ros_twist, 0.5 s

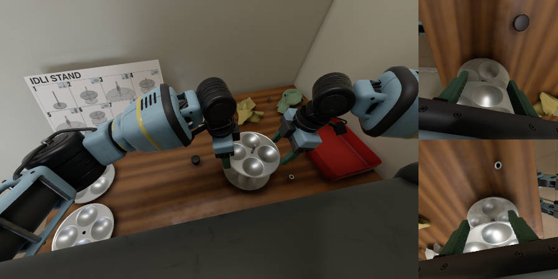R 382 -280 141, 3 18 -98, -99 12 0, 70. L 404 -113 138, -2 -17 -99, 99 -13 0, 71. Base. Camera 156 -14 563, 58 -12 -80, -20 -98 0

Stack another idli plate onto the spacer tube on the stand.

right_twist: {linear: {x: 0.001, y: 0.000, z: -0.077}, angular: {x: 0.00, y: 0.00, z: 0.00}}
right_gripper: {position: 0.069}
left_twist: {linear: {x: 0.000, y: 0.000, z: -0.076}, angular: {x: 0.00, y: 0.00, z: 0.00}}
left_gripper: {position: 0.070}
cmd_vel: {linear: {x: 0.000, y: 0.000}, angular: {z: 0.000}}
